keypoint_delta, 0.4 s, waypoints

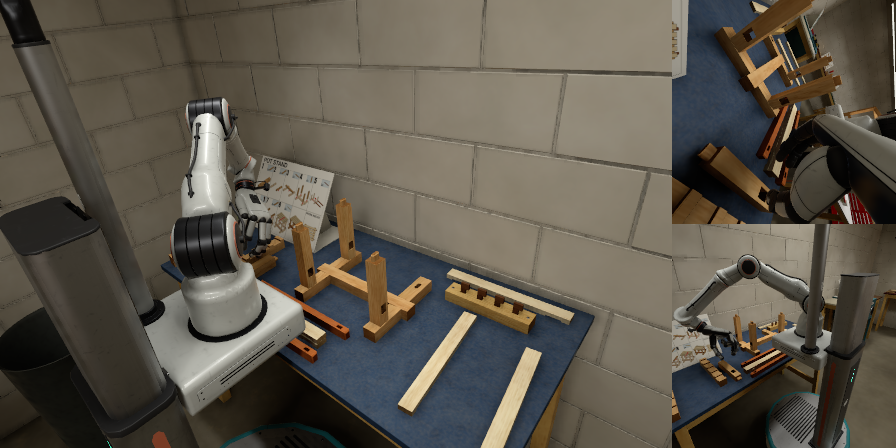R -358 688 1155, -35 87 -35, 69 -2 -73, 48, tips 22 32 176, 34 101 178, 9 101 178, -14 57 94, -31 55 84. Base. Camera 804, -5 47 88, 100 10 0

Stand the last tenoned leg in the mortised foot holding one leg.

R491586513498498494513500496t500499500i500501500m500501500r500500500l500500500 B500500500
